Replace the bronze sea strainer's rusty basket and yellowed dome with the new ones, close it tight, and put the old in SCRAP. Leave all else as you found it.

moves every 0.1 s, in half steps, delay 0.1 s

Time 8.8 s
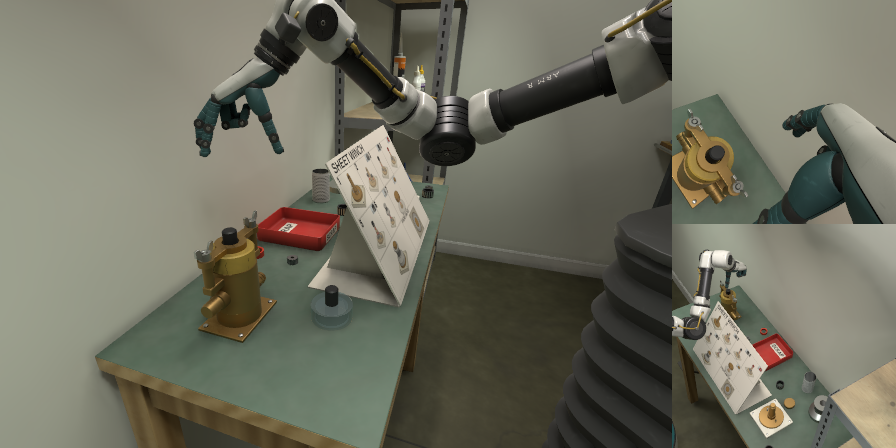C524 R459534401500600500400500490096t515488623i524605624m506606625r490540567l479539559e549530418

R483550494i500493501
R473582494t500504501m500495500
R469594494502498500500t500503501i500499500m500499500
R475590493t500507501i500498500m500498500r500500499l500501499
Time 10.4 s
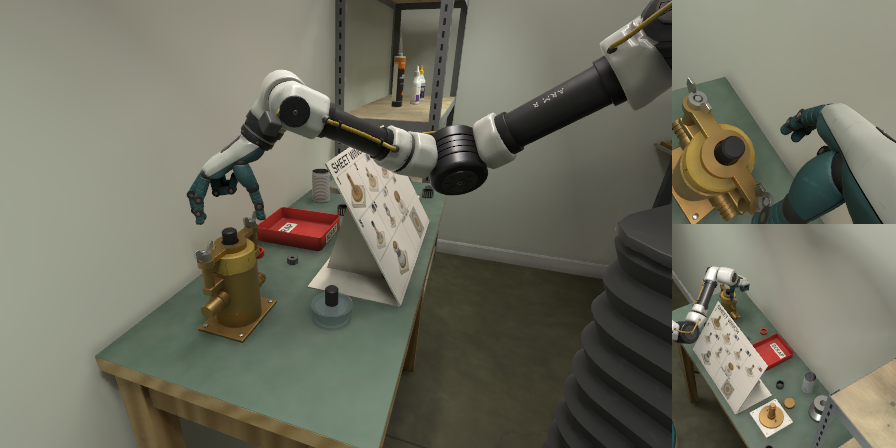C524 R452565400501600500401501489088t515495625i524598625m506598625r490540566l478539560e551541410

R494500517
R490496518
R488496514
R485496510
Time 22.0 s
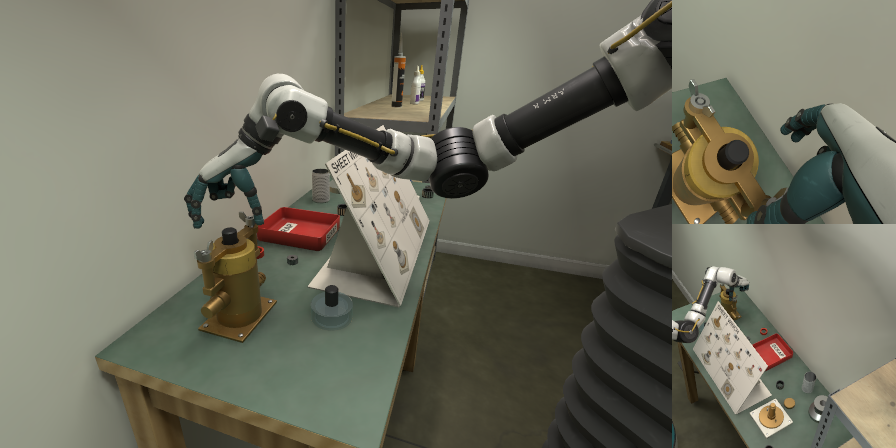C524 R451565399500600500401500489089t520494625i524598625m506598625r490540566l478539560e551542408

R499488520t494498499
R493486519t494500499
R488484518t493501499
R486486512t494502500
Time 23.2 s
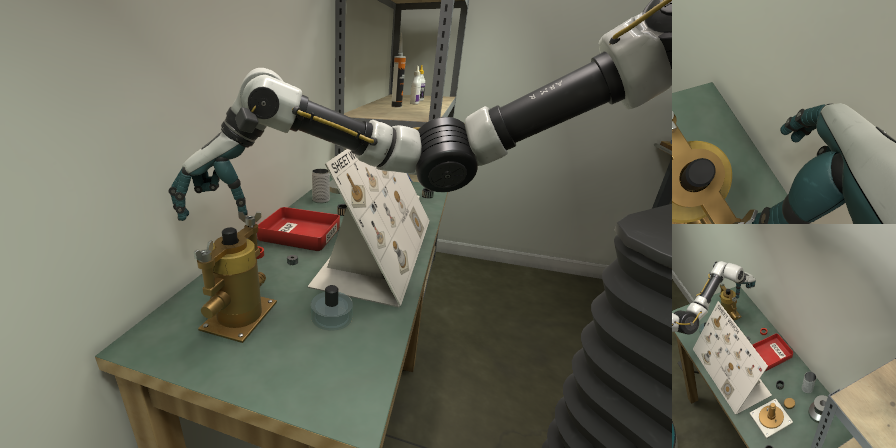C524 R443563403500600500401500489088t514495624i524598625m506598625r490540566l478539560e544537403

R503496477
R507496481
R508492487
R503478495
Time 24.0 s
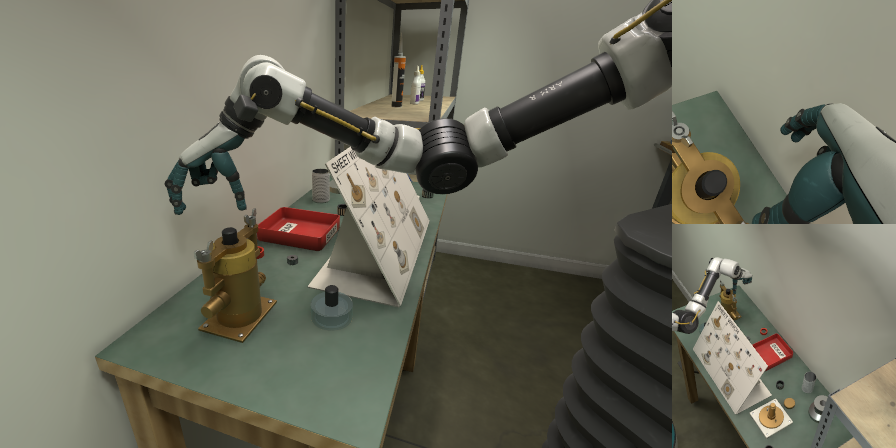C524 R446558398500600500401500489088t515495624i524598625m506598625r490540566l478539560e544538401

R584520527
R564536521
R538538509
R514524498
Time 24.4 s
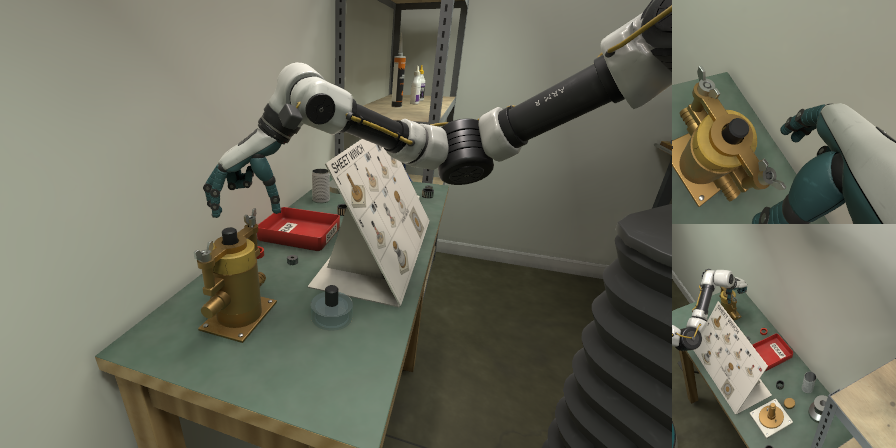C524 R459562402500600501401500489088t515495624i524598625m506598625r490540566l478539560e557540419

hold
R500498498
hold
hold
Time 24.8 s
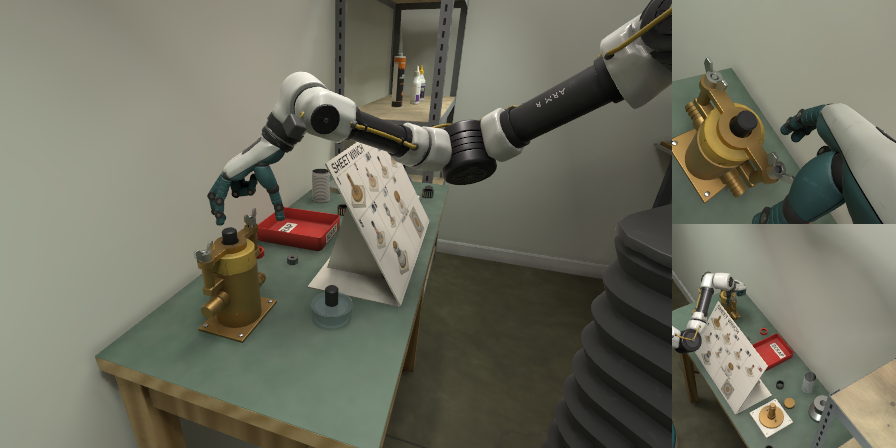C524 R460565402500600500401500489088t515495624i524598625m506598625r490540566l478539560e559541421

hold
Rt500505500i500495500m500495500
hold
Ri500495500m500495500
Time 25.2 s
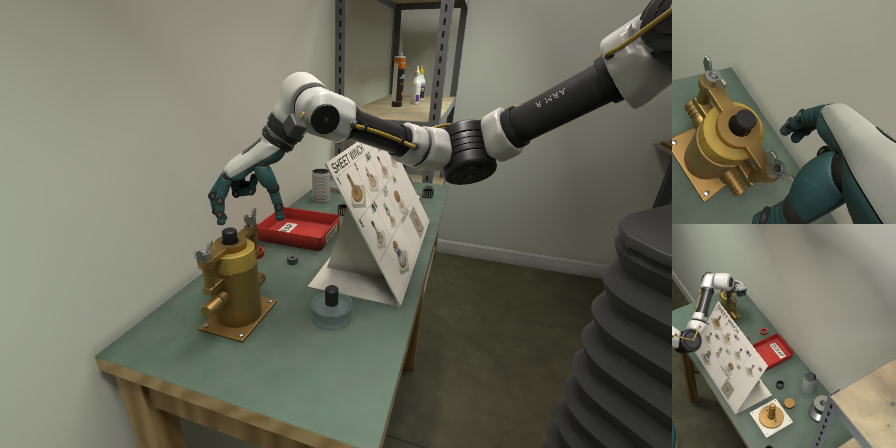C524 R460565402500600500401500489083t515498625i524595626m506596625r490540566l478539560e559541421

Rt500504500i500496500m500495500
Rt500504500i500495500m500495500
Rt500504500i500495500m500495500
Rt500504500i500495500m500495500
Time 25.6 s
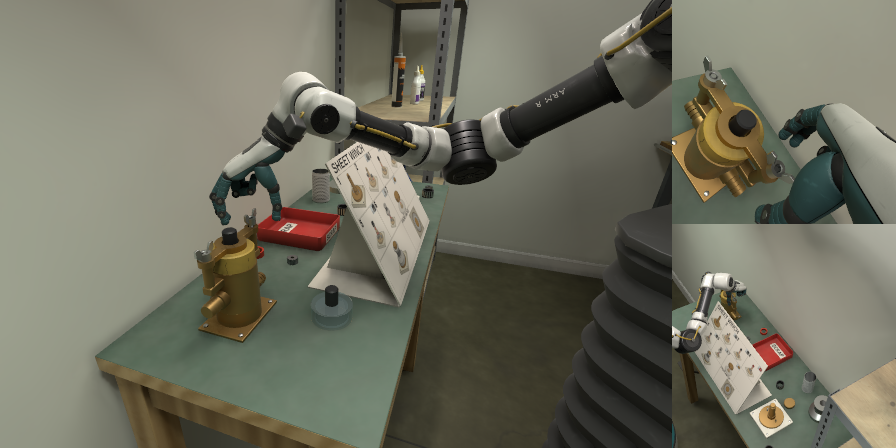C524 R460565402500600500401500489073t515502625i523590625m506590625r490540566l478539560e559541421

Rt500504500i500495500m500495500
Rt500504500i500495500m500495500
Rt500504500i500495500m500495500
Rt500504500i500495500m500495500
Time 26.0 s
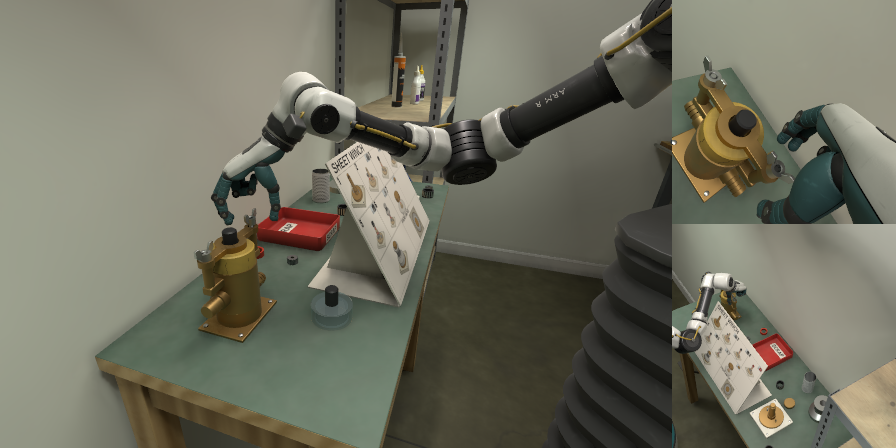C524 R460565402500600500401500489063t515507625i523584625m506584625r490540566l478539560e559541421

Rt500504500i500495500m500495500
Rt500504500i500495500m500495500
Rt500504500i500495500m501495500
Rt500504500i500495500m501495500
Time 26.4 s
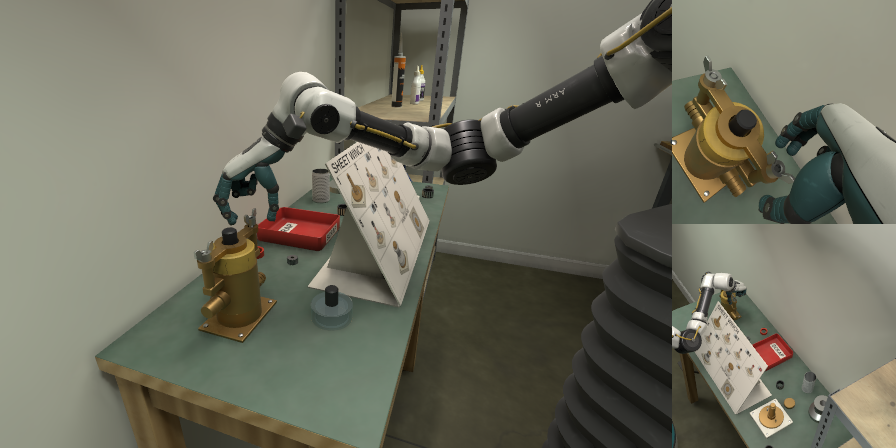C524 R460565402500600500401500489052t515511625i523578625m506578625r490540566l478539560e559541421

Rt500504500i500495500m500495500
Rt500504500i500495500m500495500
Rt500505500i500495500m500495500
Rt500505500i500495500m500495500
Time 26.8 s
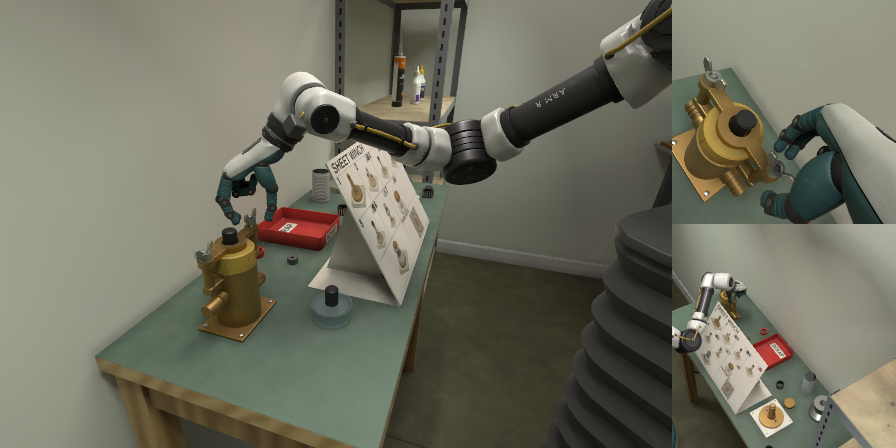C524 R460565402500600500401500489040t515516625i523571625m506571625r490540566l478539560e559541421

Rt500505500i500495500m500495500
Rt500505500i500495500m500495500
Rt500505500i500495500m500495500
Rt500505500i500495500m500495500
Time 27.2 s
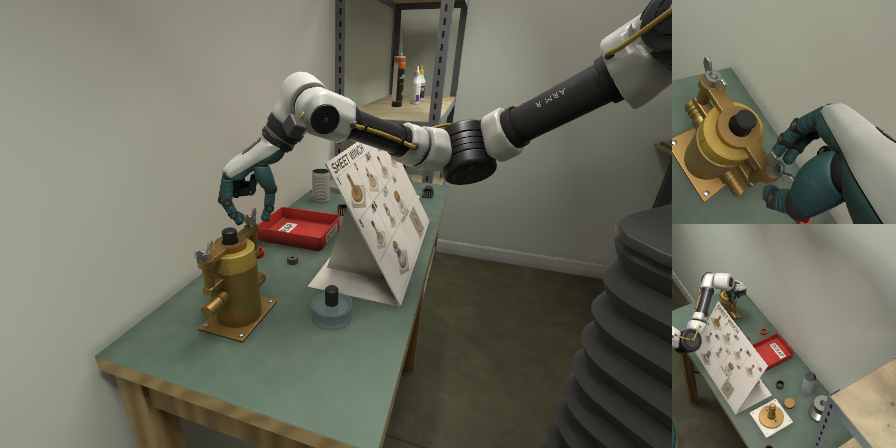C524 R460565402500600500401500489028t515522625i523565626m506565625r490540566l478539560e559541421

Rt500506500i500495500m500495500
Rt500506500i500494500m500495500
Rt500506500i500494500m500495500
Rt500505500i500499500m500495500
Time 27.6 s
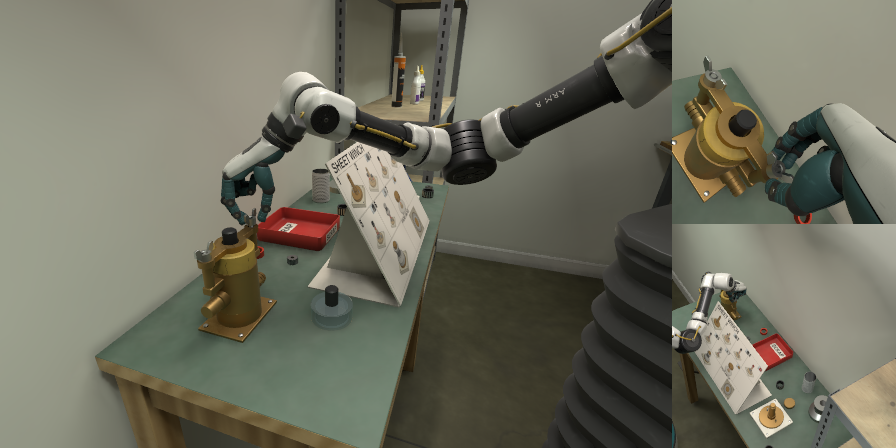C524 R460565402500600500401500489015t515529625i524560626m506559626r490540566l478539560e559541421

Rt500506500m500494500
Rt500501499i500498499m500499499
Rt500506498i499493498m500497498l501500499
Rt501510497i499491498m499495497r500500497l501500497
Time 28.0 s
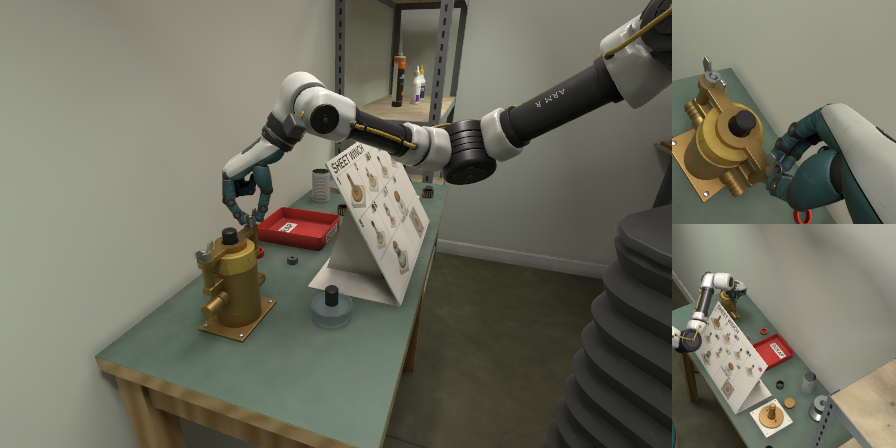C524 R460565402500600500401500489012t515532625i524559626m507557626r490540566l478539560e559541421

Rm499494497
R504496497500498500500t501511497m499494497r500500497
R504496497500490500500i498493497r500500497l501500498
R504494497500480500500t502512496i498492497m500494497l501500498
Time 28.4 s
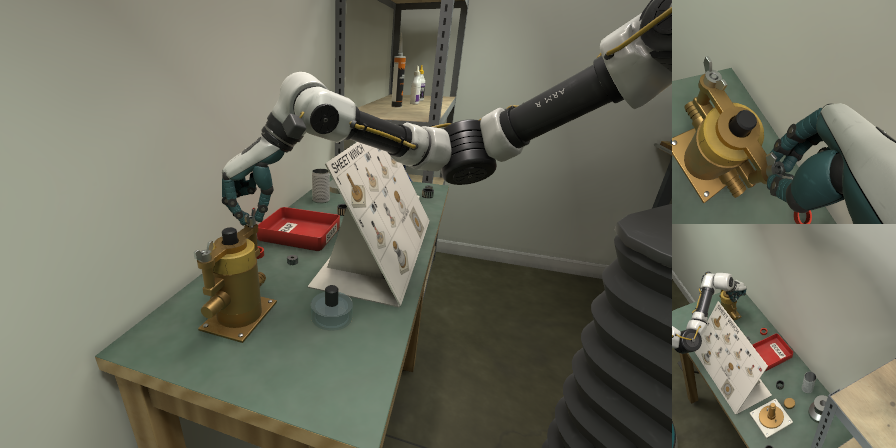C524 R460565402500600500401500488009t515533624i524557626m506556625r490540563l479539557e559541421

R504490499500476500500t502514496r500500497l500500498
R504486499500478502500i498491497r500500497l500500498
R504480497500482502500l500500498
R504470497500486500500r500501498l500501498
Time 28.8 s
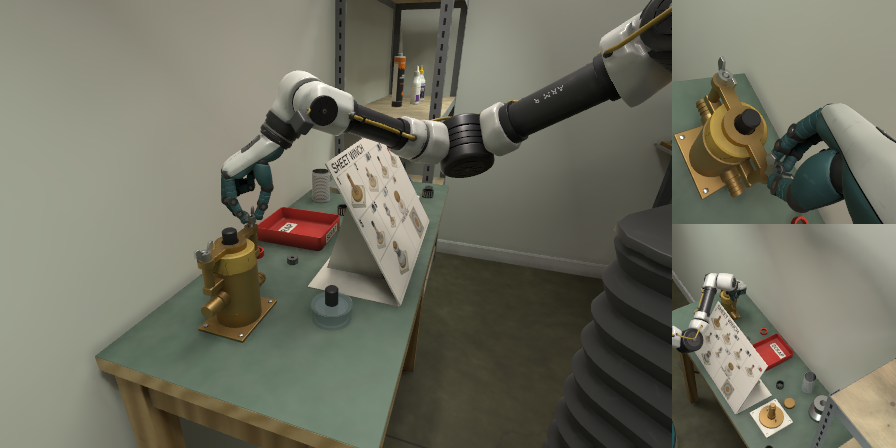C524 R460564402500600500403500475009t515533624i524557626m506556625r490539559l479540554e559538423

R504450497
R511442488
R535462461r500501499l500501498
R561498431
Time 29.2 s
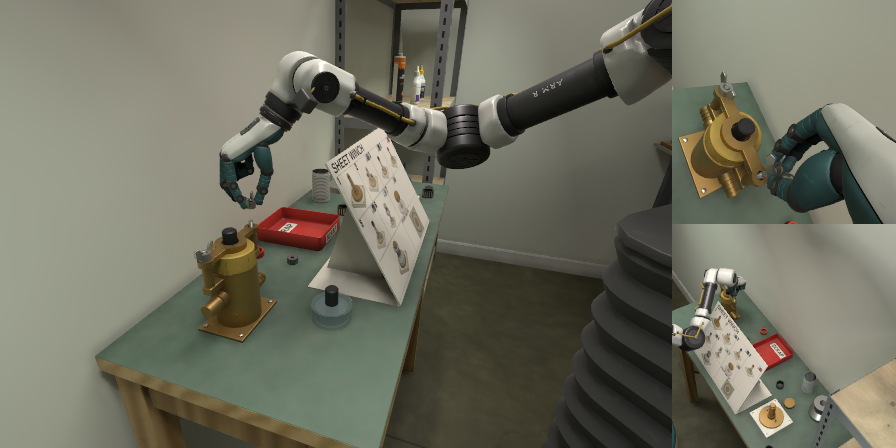C524 R461556401500600500405500470009t515533624i524557626m506556625r490540558l479540553e558534425

R575530417
R575546415r499501499
R572562419
R566574424
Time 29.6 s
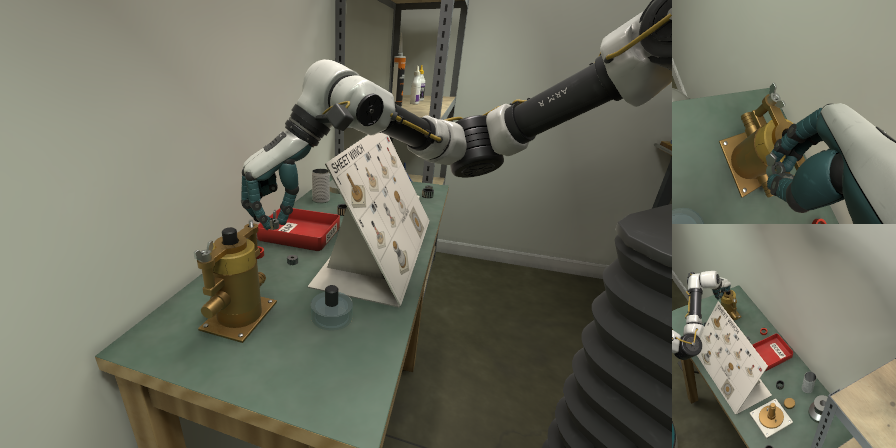C524 R474562386500600501405500470009t515533624i524557626m506556625r490541557l478541551e564539427

R561580429r500502499l500501500
R559582431
R559582431500498500500
R559584433
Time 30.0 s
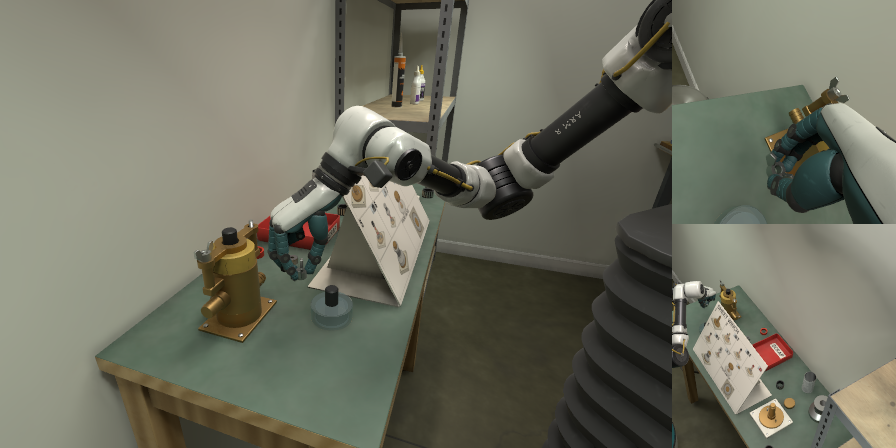C524 R486577373500600500405500470009t515533624i524557626m506556625r490543556l478542551e575556415

R559586433
R556586438
R547578447
R535568461
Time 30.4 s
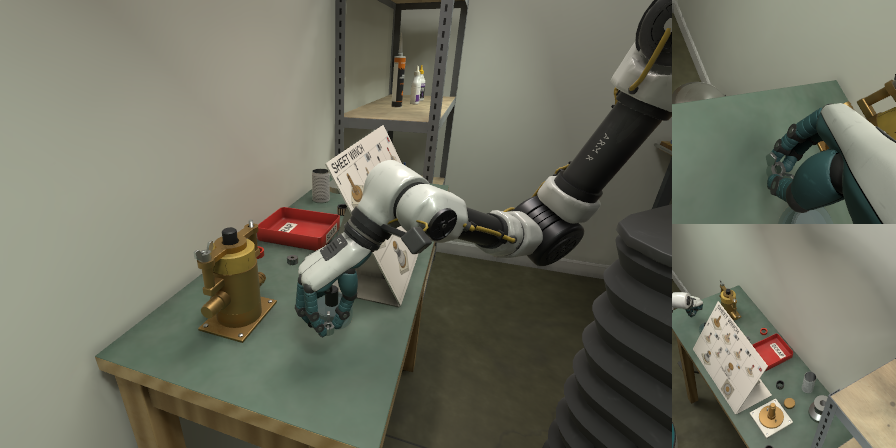C524 R497594361500600500405500469009t515533624i524557626m506556625r490543556l478542551e589569397

R519554477
R507538491
R500520498
hold
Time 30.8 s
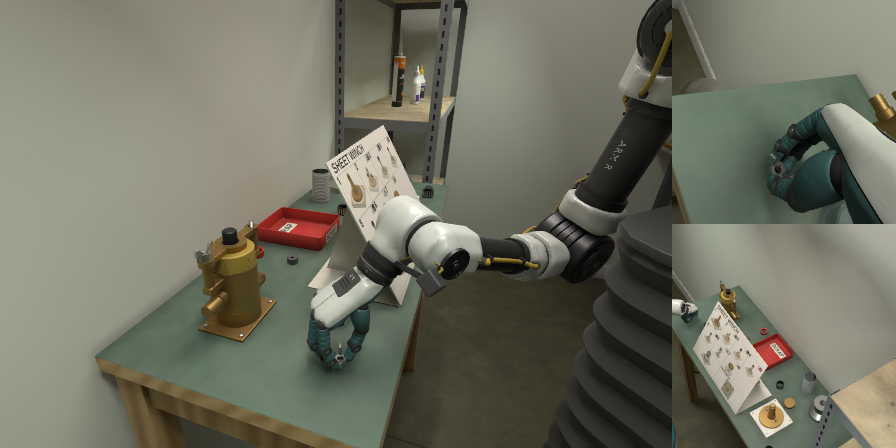C524 R500603357500600500405500469009t515533624i524557626m506556625r490543556l478542551e597572388

hold
R502496498
hold
hold
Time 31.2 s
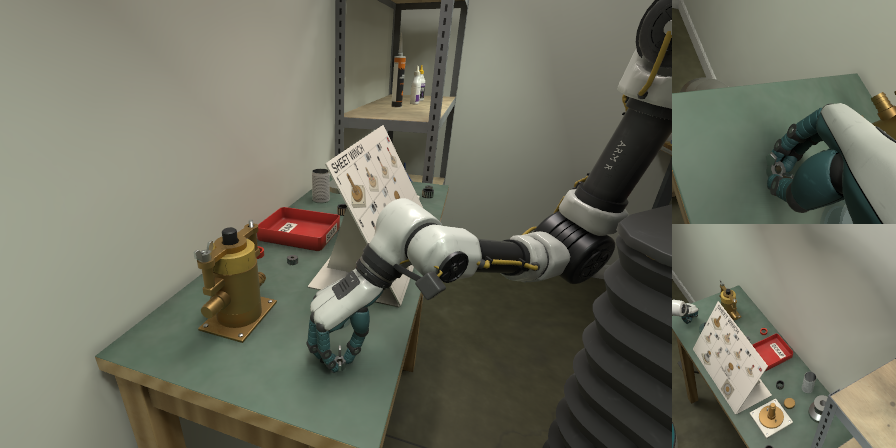C524 R500604357500600500405500469009t515533624i524557626m506556625r490543556l478542551e597572388

hold
R498498498
hold
Rt503514496
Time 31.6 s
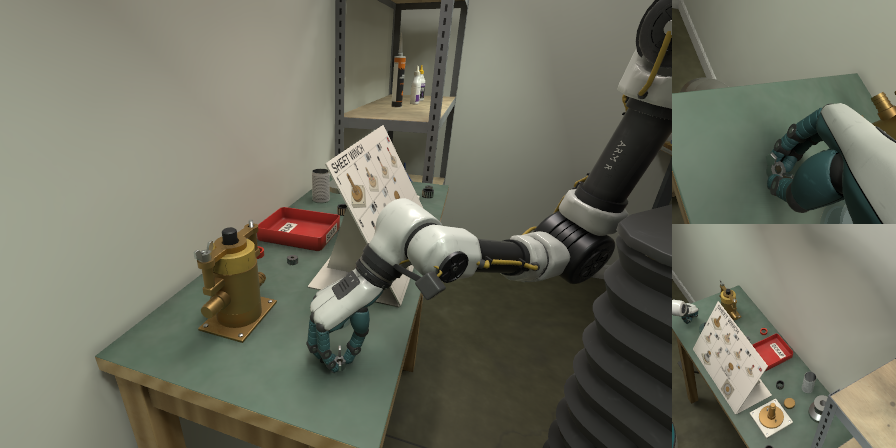C524 R500604357500600500405500469009t515533624i524557626m506556625r490543556l478542551e597572388

hold
hold
Rt502510497i499493498m500496499
Rt500503499i500498499m500499499
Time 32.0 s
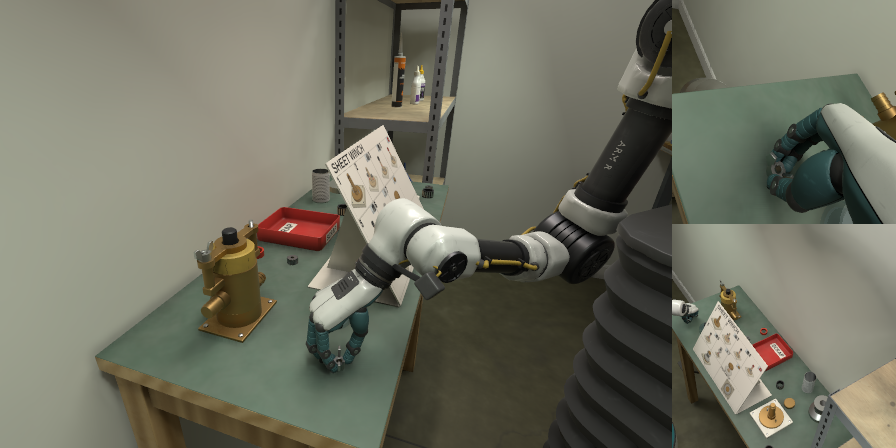C524 R500604357500600500405500469009t515533624i524557626m506556625r490543556l478542551e597572388

Rt500499500i500501500m500501500
Rt500497500i500504500m500504500
Rt500495500i500507500m500507500
Rt500482499i499516499m500519499r500500503l500499501
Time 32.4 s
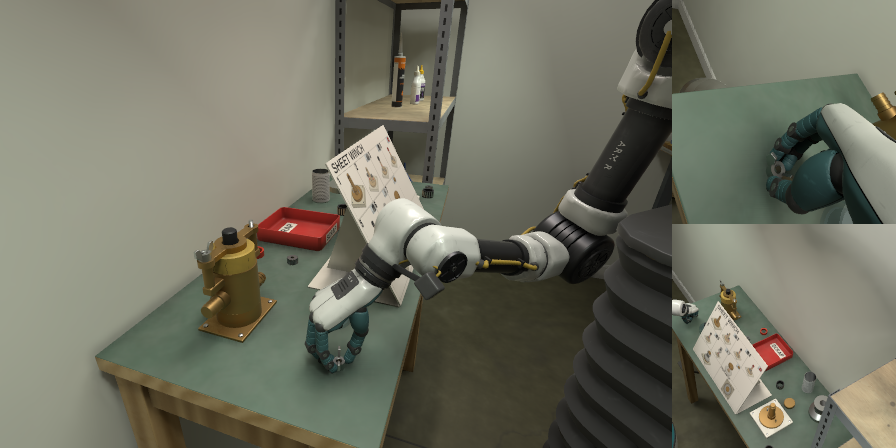C524 R499604357500600500405500469014t515530624i524560626m506559625r490543556l478542551e597572388

Rt500473500i499525499m500524500r500498506l500498503
Rt500468500i499530500m500534500r500496506l500498505
Rt500479500i500523500r500498505l501499503
Ri500514500r500501503l501499505
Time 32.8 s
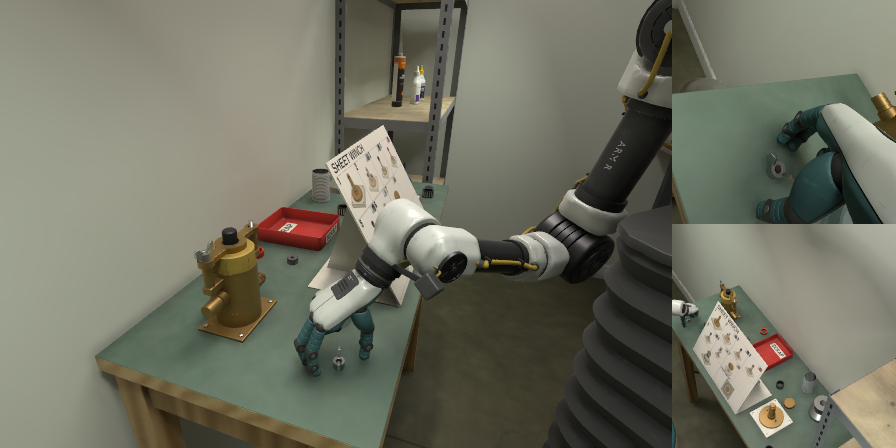C524 R499604357500600500405500469074t515501625i524589626m506590626r490540562l478540554e597572388

Rm500504500r500501503l501499504
Rr500500502
R502492498l500500502
R498470498r500499501
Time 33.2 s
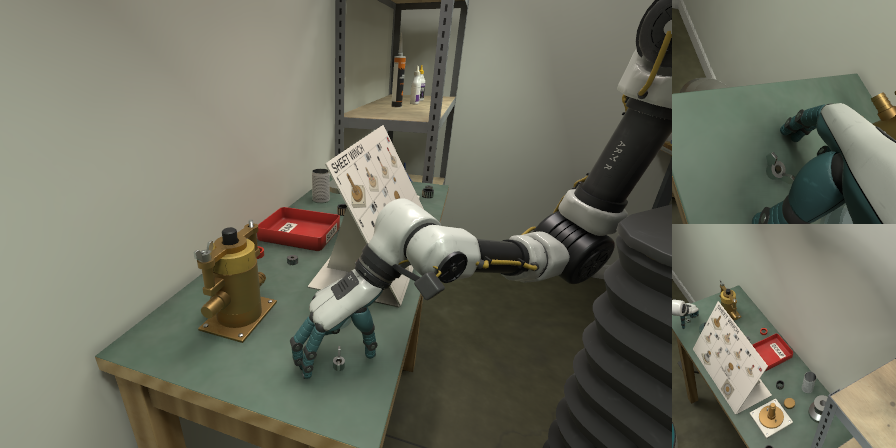C524 R500604357500600500405500469088t515495624i524598626m506598625r490541565l479539559e597572388

R492442501500502500500
R473418506500504500500
R455404508500504500500
R439398511500506500500
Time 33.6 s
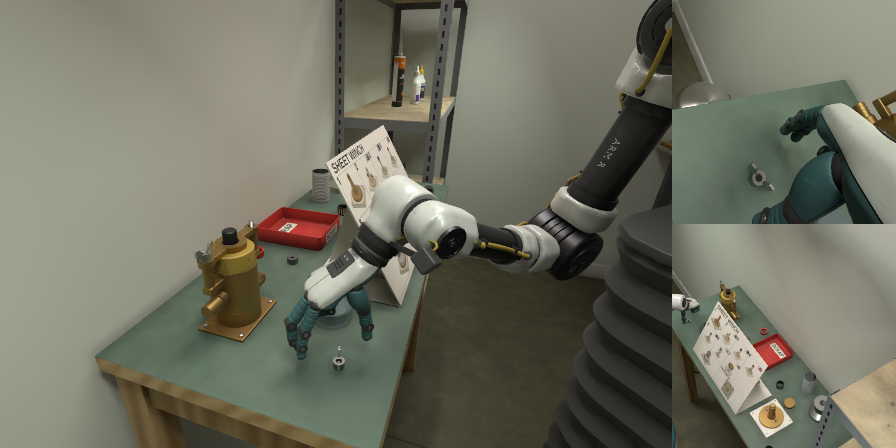C524 R498596358500600500404500470088t515495624i524598626m506598625r490540566l478539560e593572389

R433400513500506500500
R431402514500508500500
R431402514500506500500
R431400512500506500500
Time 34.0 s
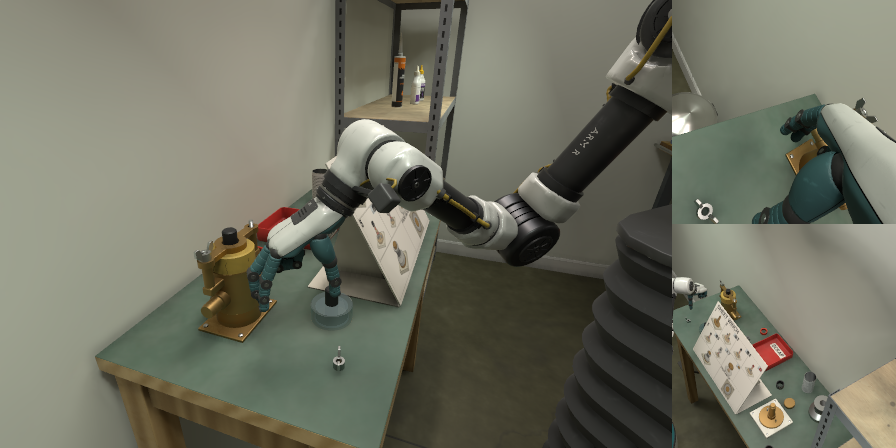C524 R484575361500600500403500475088t515495624i524598626m506598625r490540566l478539560e575566391

R431402514500508500500
R427406514500508500500
R421414515500508500500
R408438519502510502500
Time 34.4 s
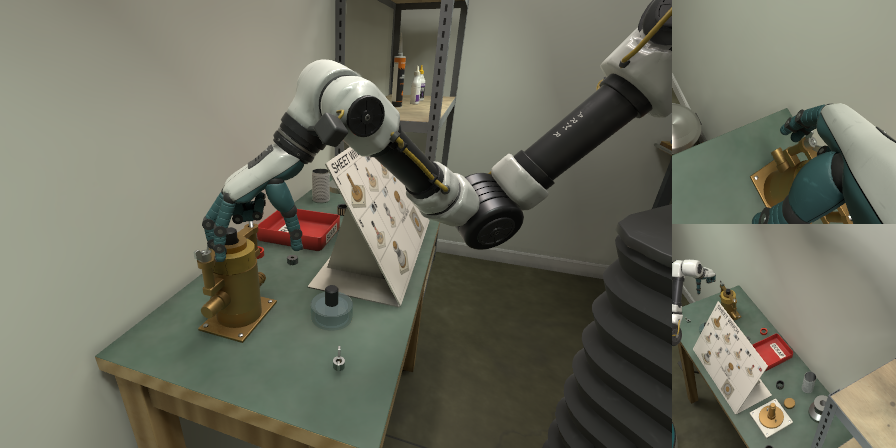C524 R472560363500600500402500479088t515495624i524598626m506598625r490540566l478539560e558557388

R398466520502510502500
R392494521500512502500
R400508520500510502500
R428526516500508502500
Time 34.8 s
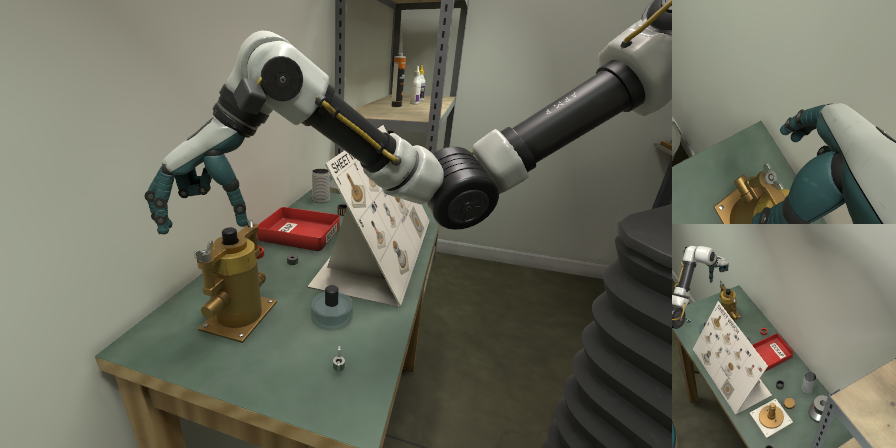C524 R450552368501600500401501486088t515495624i524598626m506598625r490540566l478539560e543544381

R455530510
R482524504
R496508501
hold
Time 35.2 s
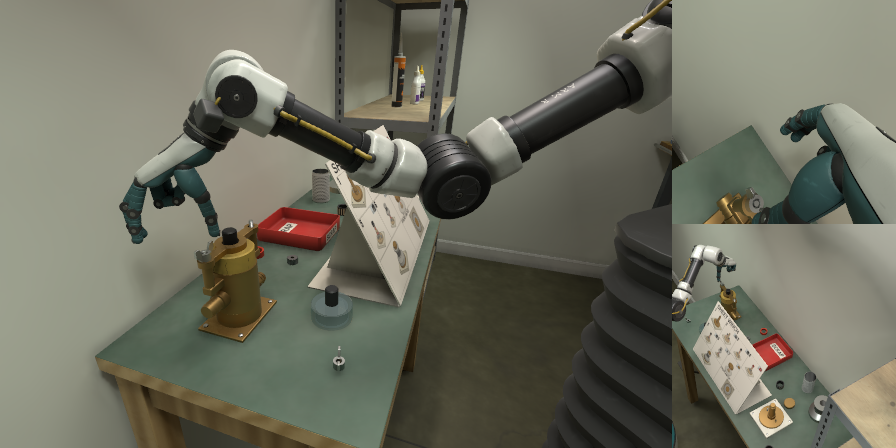C524 R441557370501600500401501489088t515495624i524598626m506598625r490540566l478539560e539539378

hold
hold
hold
hold
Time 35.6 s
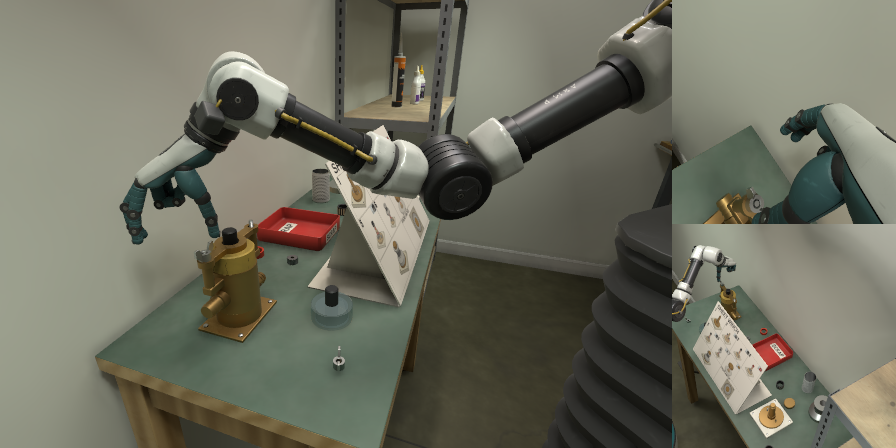C524 R441557370500600500401500489088t515495624i524598626m506598625r490540566l478539560e539539378

R506496499
hold
hold
hold
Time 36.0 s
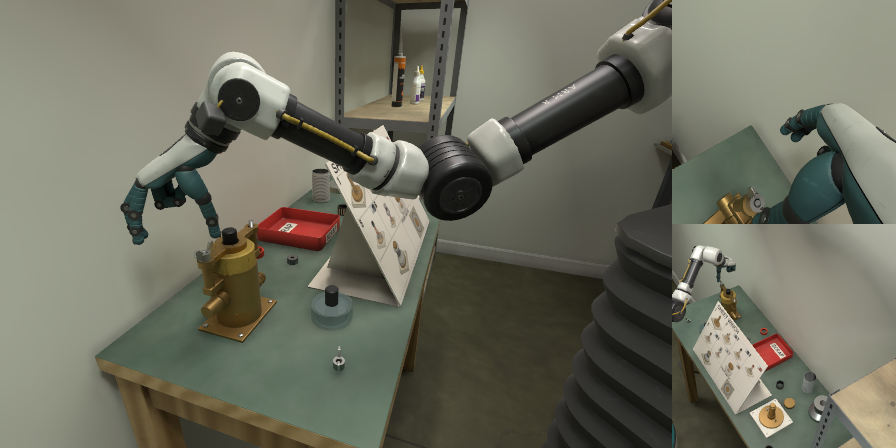C524 R441557370500600500401500489088t515495624i524598626m506598625r490540566l478539560e539539378

R502514500
R500532502
R500544502
R500538502
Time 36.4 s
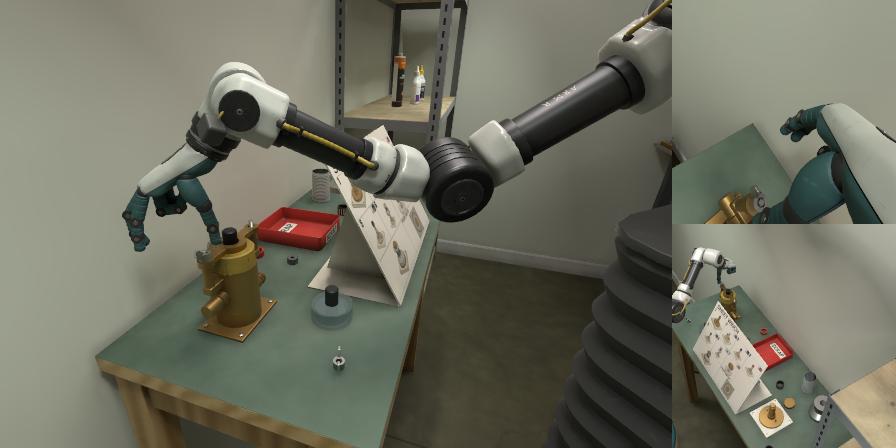C524 R441562370500600500401500489088t515495624i524598626m506598625r490540566l478539560e540540378

R499524506
R498508514
R495496519
R490494518
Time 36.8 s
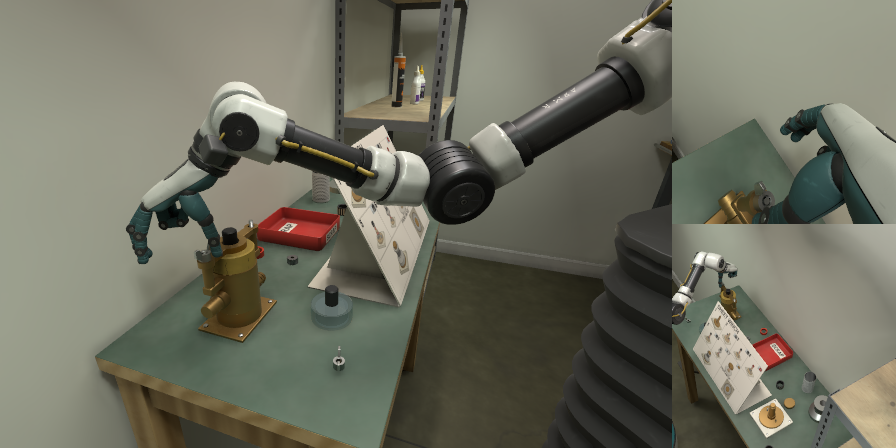C524 R440566372500600500401500489088t515495624i524598626m506598625r490540566l478539560e541541379

R486494512
R485494506
R482496504
R482496499t498504501
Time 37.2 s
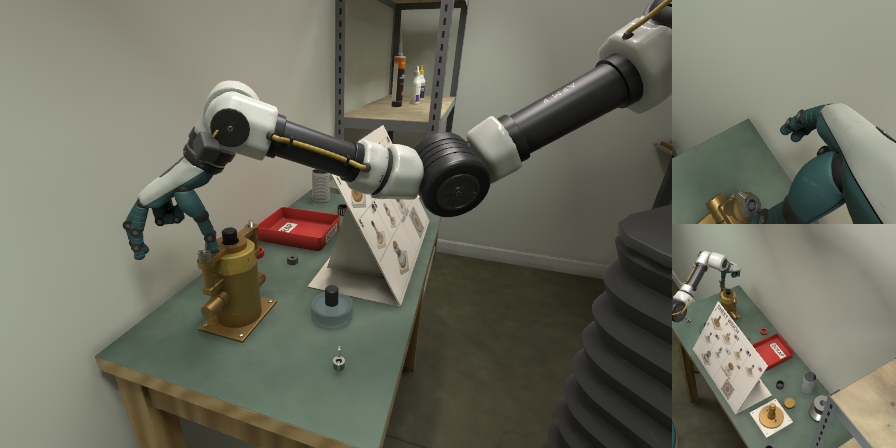C524 R438566374500600500401500489091t517492624i524598626m506598625r490540566l478539560e539538379

R481496495t498505501
R482494488t498507501
R486494484
R489494479t500507502
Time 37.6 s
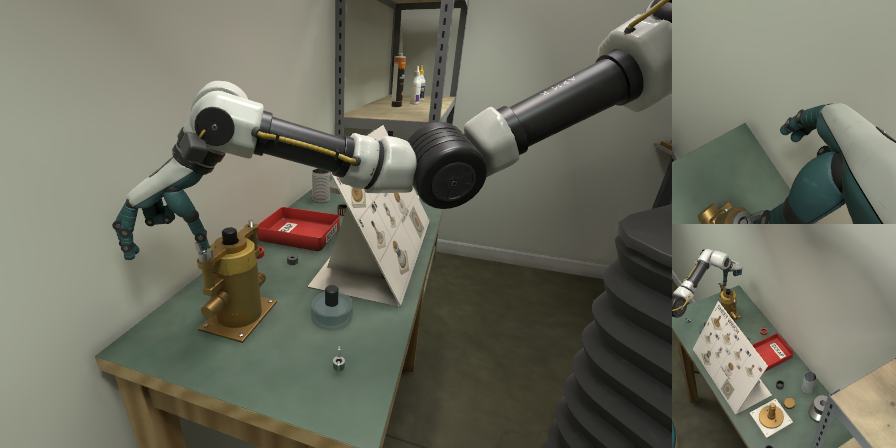C524 R434566374500600500401500489090t513493624i524598626m506598625r490540566l478539560e536534377

R497496476t502506501
R500494474
R508496473t504504501
R513496476
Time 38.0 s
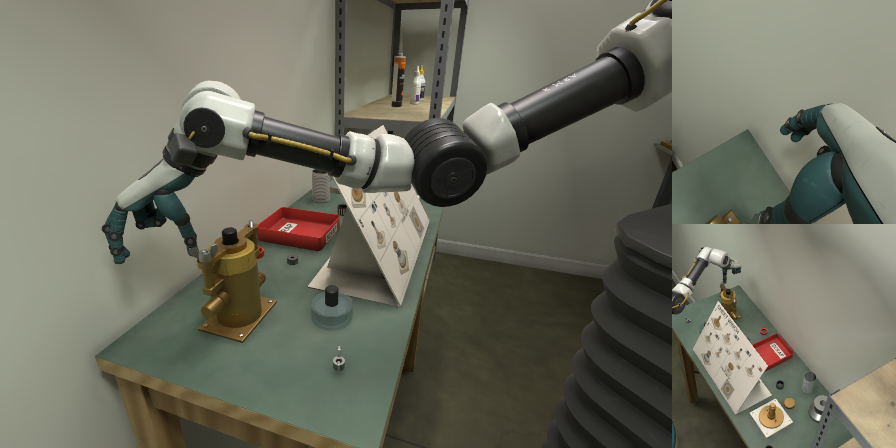C524 R432566370500600500401500489084t512499624i524598626m506598625r490540566l478539560e535532374

R517498479t505500501
R522496483t505499500
R524496486t506497500
R527498490t506495499
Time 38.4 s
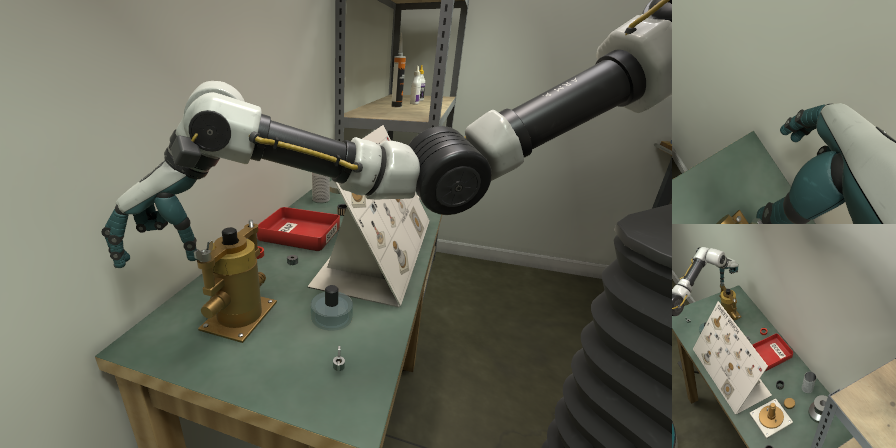C524 R435566367500600500401500488081t513502626i524598626m506598625r490540566l478539560e536535373

R526498496t505492499
R527498504t503492499
R522496511t502491498
R518496516t500491498
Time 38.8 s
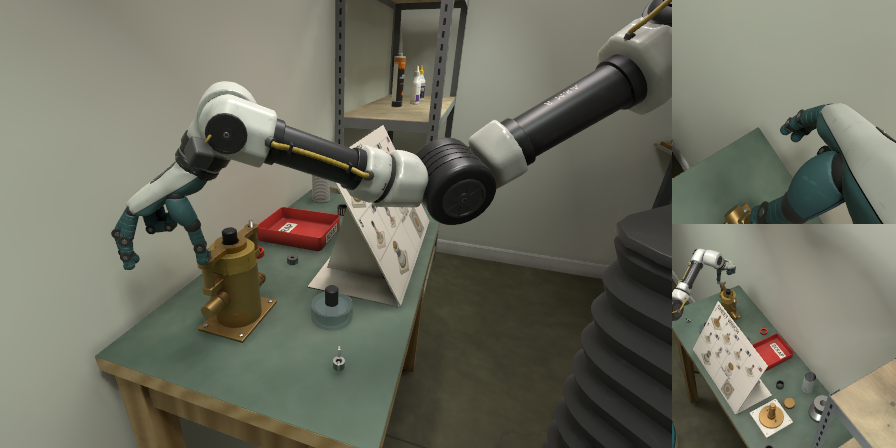C524 R439566367500600500401500489084t519499625i524598626m506598625r490540566l478539560e539539375

R513494518t498494498
R509496521t496495499
R503496522t495496499
R499496520t494497499
